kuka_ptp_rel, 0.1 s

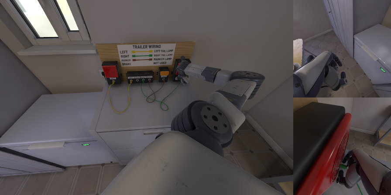R joints 106 110 -118 87 -129 69 -38, 293 -798 38, 51 -21 -83, -71 -65 -27, 13, tips 17 27 106, 17 67 107, 6 44 70, -10 40 61, -22 39 56. L joints 29 84 -21 128 67 -75 86, 473 349 174, 11 -38 -92, -81 -57 14, 10, tips 17 -29 107, 17 -65 108, 7 -44 74, -10 -40 66, -21 -39 60. Torso joints 872. Base. Head -53 46. Camera 98 -64 545, 42 -56 -72, -80 -60 0

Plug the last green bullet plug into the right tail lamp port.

R: PTP_REL {A1 -3.28, A2 -0.59, A3 1.56, A4 -0.03, A5 0.92, A6 -1.15, A7 1.01}
R: GRIP(13.0)
R: SET_middle({middle_x 0.0, middle_y -0.1, middle_z 2.5})
R: SET_ring({ring_x 0.2, ring_y -0.1, ring_z 1.4})
R: SET_little({little_x -0.2, little_y 0.4, little_z 1.2})
L: PTP_REL {A1 -0.21, A2 0.11, A3 -0.08, A4 0.01, A5 -0.11, A6 0.28, A7 0.07}
SET_torso({t1 1.1})
